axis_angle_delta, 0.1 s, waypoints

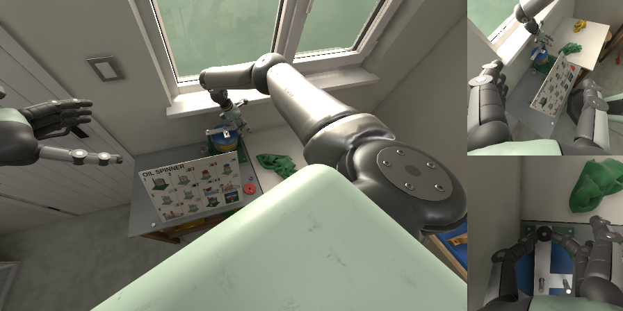R 616 -403 213, -12 -42 -90, -98 19 4, 19, tips 0 -20 144, 23 77 145, 0 16 145, -23 79 145. L 457 87 586, 23 -78 -58, -97 -15 -18, 126, tips 0 76 145, 23 -74 147, 0 -74 147, -23 -74 147. Base. Camera 116 -38 838, 46 -30 -84, -54 -84 0

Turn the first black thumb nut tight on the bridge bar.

right position: 0.1 -0.3 0.4; rotation: 0.02 -0.02 1.00 7.7; gripper: 2.1; thumb: 0.0 -0.1 0.0; index: 0.0 0.1 0.0; middle: 0.0 0.0 0.0; ring: 0.0 0.1 -0.1
left position: 0.0 0.0 0.0; rotation: 0.13 -0.99 0.08 0.1
base: 0.0 0.0 0.0
